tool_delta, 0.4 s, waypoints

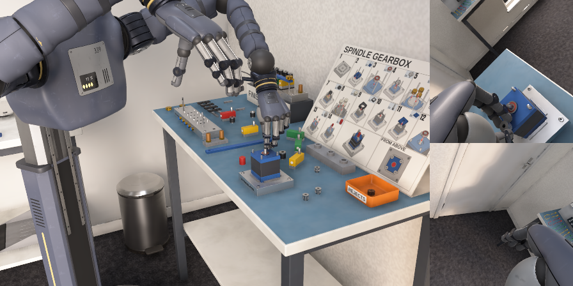R -25 192 729, 0 100 0, 87 0 -49, 96, tips 15 -12 123, 21 106 124, 4 106 125, -13 107 122, -28 104 102. L 119 467 1119, 0 100 1, -20 -1 98, 7, tips 15 -35 124, 24 -57 125, 6 -57 125, -10 -41 57, -22 -42 51. Base. Camera 575, -2 38 92, 100 5 0

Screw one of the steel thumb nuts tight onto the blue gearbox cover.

R500500500 L500500500500500557493t499491497i499504499m500503499r500498499l500500499 B500500500
